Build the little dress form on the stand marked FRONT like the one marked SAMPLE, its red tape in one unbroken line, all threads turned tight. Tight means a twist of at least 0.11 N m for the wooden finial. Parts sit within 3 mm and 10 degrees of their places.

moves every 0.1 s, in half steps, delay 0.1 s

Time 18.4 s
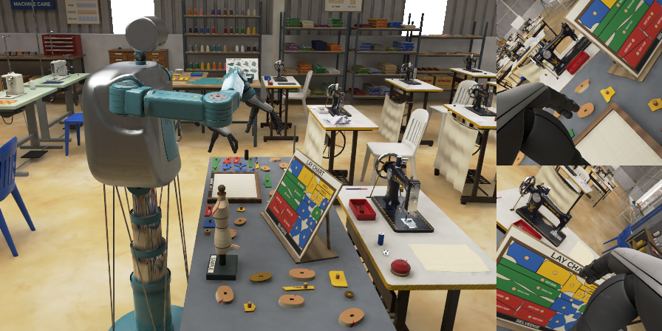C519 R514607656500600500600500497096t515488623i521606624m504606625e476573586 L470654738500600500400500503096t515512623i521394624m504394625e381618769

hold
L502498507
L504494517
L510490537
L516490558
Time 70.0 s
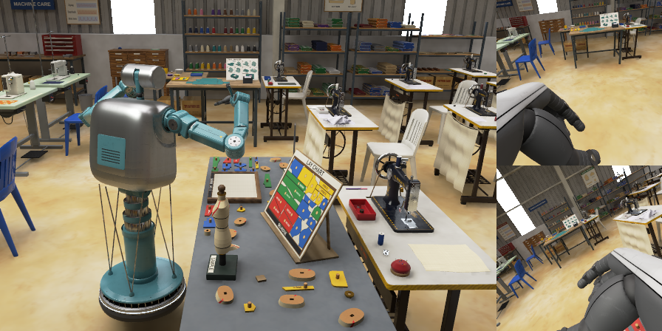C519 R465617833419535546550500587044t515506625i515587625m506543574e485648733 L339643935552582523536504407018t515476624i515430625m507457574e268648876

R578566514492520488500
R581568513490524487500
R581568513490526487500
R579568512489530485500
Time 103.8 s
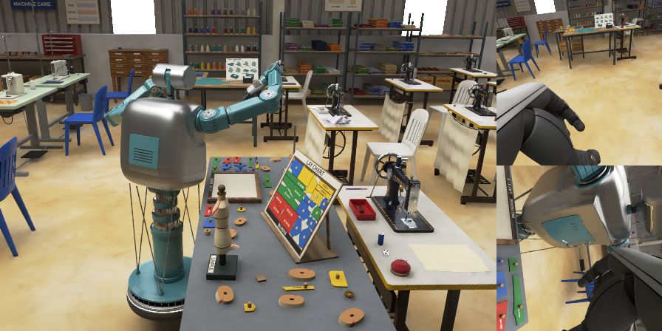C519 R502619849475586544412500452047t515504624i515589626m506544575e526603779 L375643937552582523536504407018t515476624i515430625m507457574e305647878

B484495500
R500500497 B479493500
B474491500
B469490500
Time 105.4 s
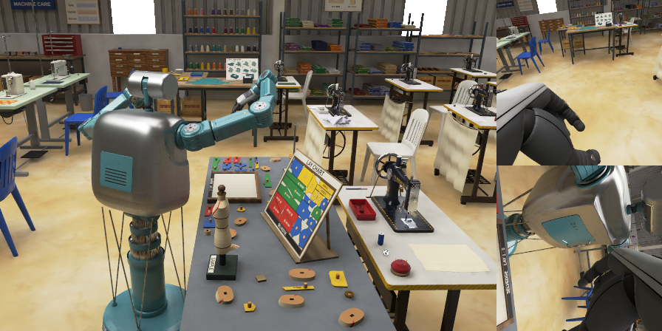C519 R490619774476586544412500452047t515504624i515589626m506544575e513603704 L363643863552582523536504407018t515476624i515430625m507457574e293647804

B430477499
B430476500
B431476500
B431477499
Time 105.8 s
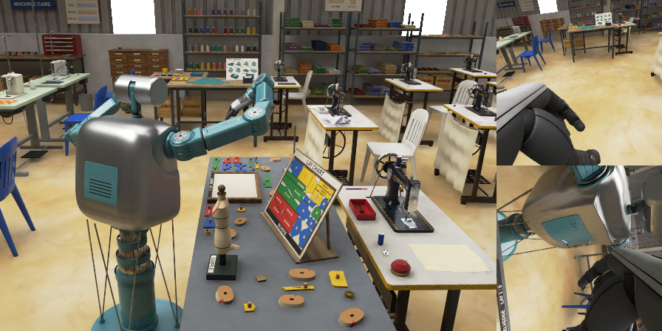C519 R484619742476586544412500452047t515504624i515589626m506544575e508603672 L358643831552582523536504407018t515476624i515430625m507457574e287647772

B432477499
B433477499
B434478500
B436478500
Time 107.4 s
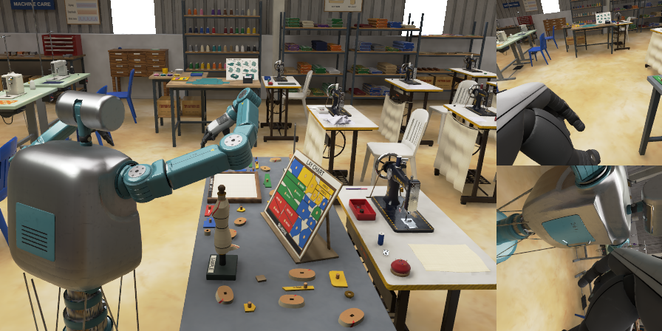C519 R467619645476586544412500453047t515504624i515589626m506544575e490603575 L341643735552582523535504407018t515476624i515430625m507457574e270647677

B490496500
B495499500
hold
hold
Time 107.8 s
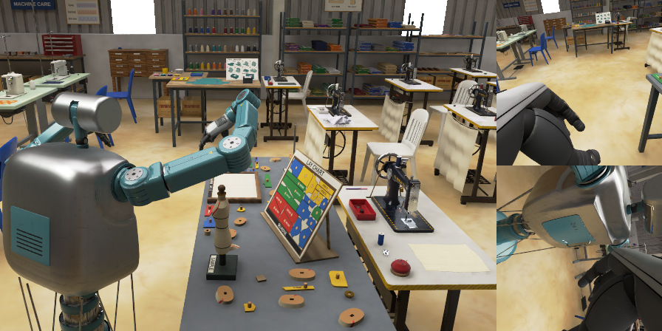C519 R466619640476586544412500453047t515504624i515589626m506544575e490603570 L341643730552582523535504407018t515476624i515430625m507457574e270647672

hold
hold
hold
hold
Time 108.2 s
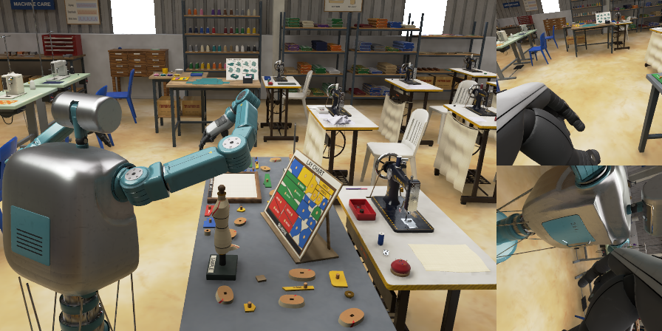C519 R466619640476586544412500453047t515504624i515589626m506544575e490603570 L341643730552582523535504406018t515476624i515430625m507457574e270647672

R505510494
R513522488
R525542477498498499500
R534560466497496497500
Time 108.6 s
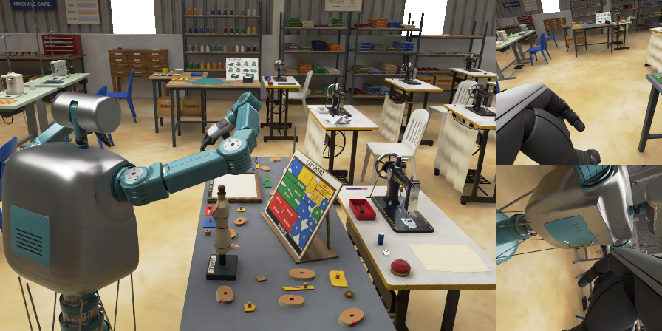C519 R468622638476586544412500453047t515504624i515589626m506544575e490605569 L341643730552582523535504406018t515476624i515430625m507457574e270647672

R545574457494492498500
R551578452493488496500
R556578450491484495500
R558576450488480492500
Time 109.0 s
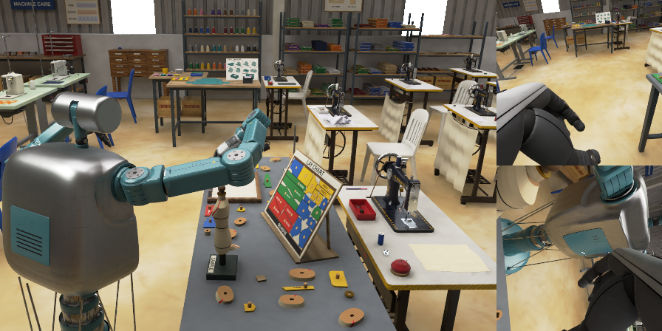C519 R478638629475589539415500447047t515504624i515589626m506544575e493611562 L341643730552582523535504406018t515476624i515430625m507457574e270647672

R558574450487478491500
R560572451486476488500e501502498
R560568451483474486500e497472503
R560562451483472483500e494464510 Le500498500
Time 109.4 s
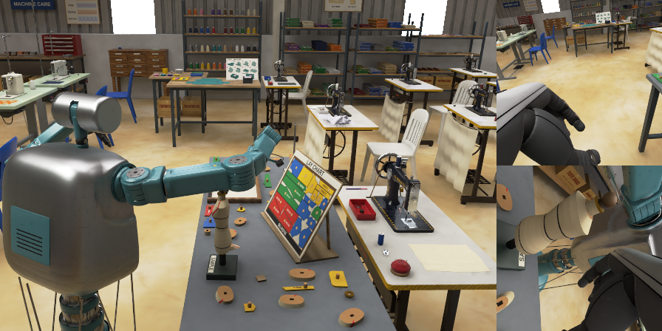C519 R490654618475593527425499433047t515504624i515589626m506544575e493615560 L341643730552582523535504406018t515476624i515430625m507457574e270647672

R560560451484468481500e495474512 Le500496500
R561560450484466479500e497490510
R560558451484466476500e499500504
R558556450485466474500
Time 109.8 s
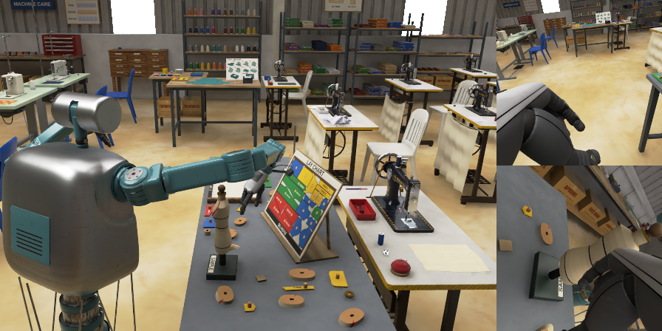C519 R503667606484598510443499418047t515504624i515589626m506544575e492610562 L341643730552582523535504406018t515476624i515430625m507457574e269647672

R557552449486464473500
R557552449488464471500
R556550450487464468500
R554548449490464468500
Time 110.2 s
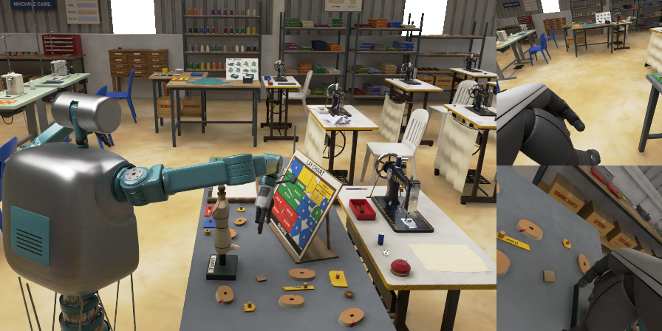C519 R516679595502600499466499406047t515504624i515589626m506544575e493613560 L341643730552582523535504406018t515476624i515430625m507457574e269647672

R552548447493462468500
R551546446494464466500e501528446
R550546448497464466500e499540439
R551546449500466466500e494546430
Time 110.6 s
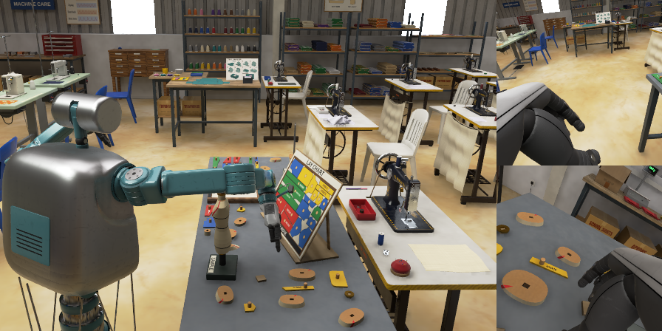C519 R528689583526597497492499400047t515504624i515589626m506544575e494617551 L341643730552582523535504406018t515476624i515430625m507457574e269647672

R549542452500470469500e490544434
R543538455502474473500
R530530468503482481500
R518522481502492491500
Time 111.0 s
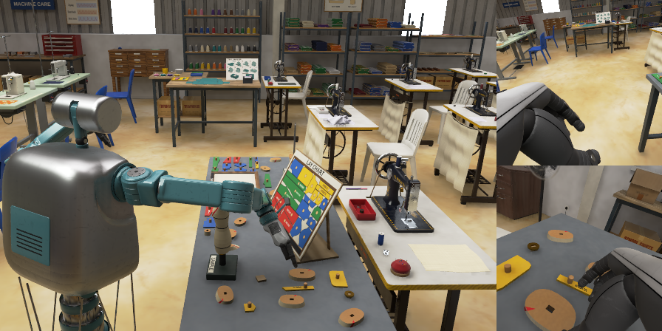C519 R539697573545589504513499401047t515504624i515589626m506544575e492625537 L341643730552582523535503406018t515476624i515430625m507457574e269647672

R508514494
hold
R500500500
hold
R501500498
R508504499
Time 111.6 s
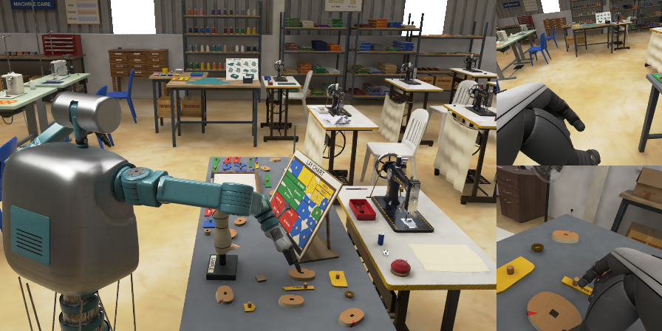C519 R540699572547588506514499401047t515504624i515589626m506544575e491626535 L341643730552582523535504406018t515476624i515430625m507457574e269647672

R516510500
R523520501
R524528499
R517534499e503516515
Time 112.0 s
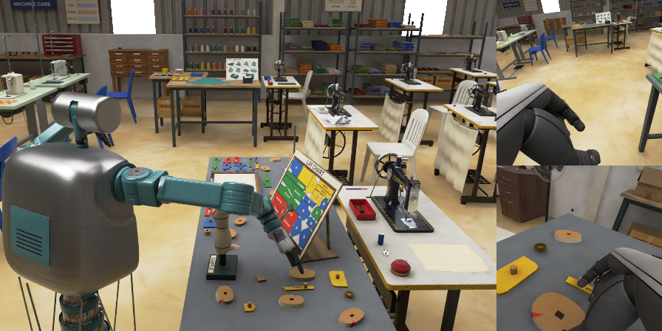C519 R543702572547588506514499401047t515504624i515589626m506544575e492627537 L341643730552582523535504406018t515476624i515430625m507457574e269647672

R508534499500502500500
R503530500
R500520503
R500512500
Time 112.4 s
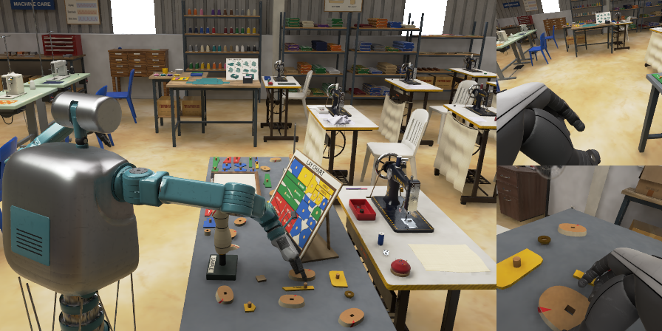C519 R546708572547588505514499401047t515504624i515589626m506544575e493629541 L341643730552582523535504406018t515476624i515430625m507457574e269647672

hold
hold
Rt500503500i500499500
Rt500505500i500496500
Rt500505500
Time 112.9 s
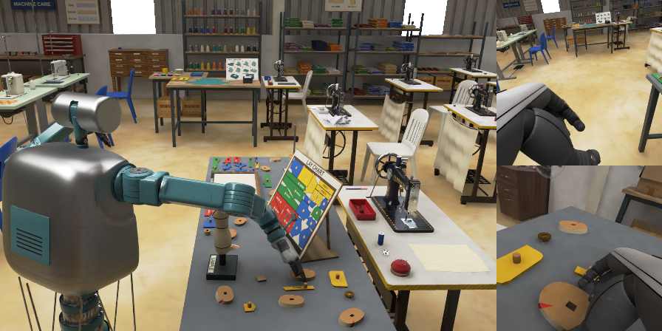C519 R546710572547588505514499401047t515505624i515589626m506544575e493630542 L341643730552582523535504406018t515476624i515430625m507457574e269647672

Rt500505500i500496500
Rt500505500i500496500
Ri500496500
Rt500504500i500496500
